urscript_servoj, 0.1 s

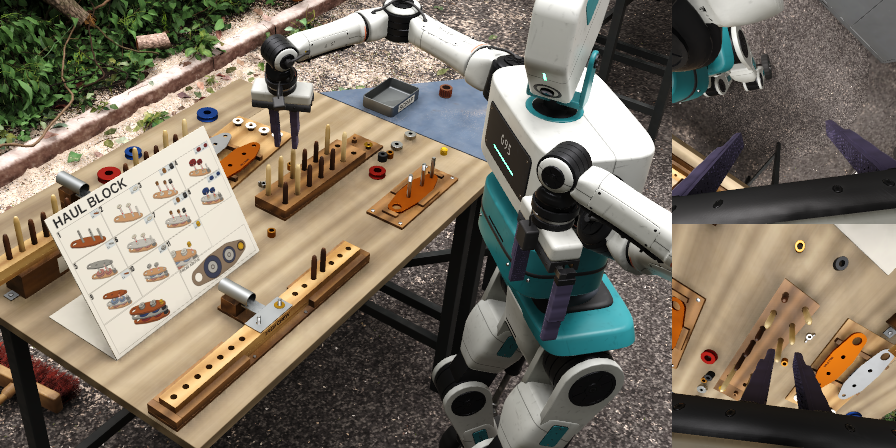R joints 98 63 -101 85 -95 97 -47, 464 -468 149, -11 -20 -97, 93 -36 -3, 29. L joints 30 110 13 139 -44 102 -129, 204 312 322, 0 0 -100, 0 100 0, 128. Torso joints 373. Base. Camera 783 1318 1319, -19 -77 -61, -98 21 5
servoj([1.7114, 1.1016, -1.7559, 1.4904, -1.6509, 1.6927, -0.8262]) # right
rq_move(198) # right
servoj([0.5200, 1.9261, 0.2313, 2.4308, -0.7649, 1.7807, -2.2470]) # left
rq_move(0) # left
set_torso([0.373])
set_base([0.000, 0.000, 0.0000])

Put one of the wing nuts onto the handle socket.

servoj([1.7230, 1.1861, -1.7890, 1.4394, -1.7146, 1.6621, -1.0377]) # right
servoj([0.5187, 1.9282, 0.2337, 2.4301, -0.7639, 1.7800, -2.2477]) # left
set_torso([0.372])
